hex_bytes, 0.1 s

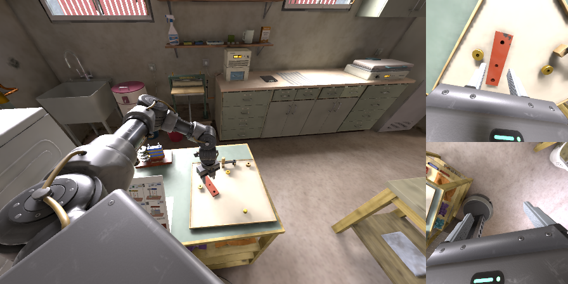R 613 342 -26, 0 100 0, 82 0 -57, 110. L -23 679 464, 0 100 0, 85 0 52, 47. Base. Head 35 41. Camera 1544, 0 66 75, 100 0 0

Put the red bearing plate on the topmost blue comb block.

8008008008008008000007FF800838800800800932800800800800800
